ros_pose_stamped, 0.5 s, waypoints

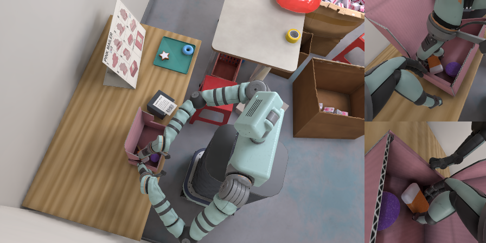R 509 143 835, 24 -21 -95, 66 75 0, 37, tips 12 15 104, 17 64 105, 3 65 105. L 444 222 890, -21 -23 -95, -90 42 10, 60, tips 13 -3 104, 18 -76 105, 3 -75 105. Base. Camera 303 481 2380, 4 -36 -93, -94 -32 8
right_pose: {position: {x: 0.5086, y: 0.1430, z: 0.8350}, orientation: {x: 0.350, y: 0.923, z: -0.056, w: 0.150}}
right_gripper: {position: 0.0372}
right_thumb: {thumb_x: 0.0122, thumb_y: 0.0148, thumb_z: 0.1043}
right_index: {index_x: 0.0172, index_y: 0.0643, index_z: 0.1050}
right_middle: {middle_x: 0.0029, middle_y: 0.0649, middle_z: 0.1049}
left_pose: {position: {x: 0.4437, y: 0.2218, z: 0.8900}, orientation: {x: 0.536, y: -0.830, z: 0.041, w: 0.152}}
left_gripper: {position: 0.0604}
left_thumb: {thumb_x: 0.0133, thumb_y: -0.0026, thumb_z: 0.1043}
left_index: {index_x: 0.0179, index_y: -0.0758, index_z: 0.1049}
left_middle: {middle_x: 0.0030, middle_y: -0.0754, middle_z: 0.1048}
base: {forward: 0.0000, left: 0.0000, turn_left: 0.000}

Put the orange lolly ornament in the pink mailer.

right_pose: {position: {x: 0.5089, y: 0.1431, z: 0.8201}, orientation: {x: 0.350, y: 0.923, z: -0.056, w: 0.149}}
right_gripper: {position: 0.0224}
right_thumb: {thumb_x: 0.0137, thumb_y: 0.0292, thumb_z: 0.1018}
right_index: {index_x: 0.0170, index_y: 0.0546, index_z: 0.1033}
right_middle: {middle_x: 0.0032, middle_y: 0.0595, middle_z: 0.1038}
left_pose: {position: {x: 0.4430, y: 0.2231, z: 0.8845}, orientation: {x: 0.537, y: -0.829, z: 0.033, w: 0.157}}
left_gripper: {position: 0.0610}
left_thumb: {thumb_x: 0.0132, thumb_y: -0.0025, thumb_z: 0.1042}
left_index: {index_x: 0.0160, index_y: -0.0770, index_z: 0.1059}
left_middle: {middle_x: 0.0030, middle_y: -0.0755, middle_z: 0.1048}
base: {forward: 0.0002, left: 0.0000, turn_left: 0.000}
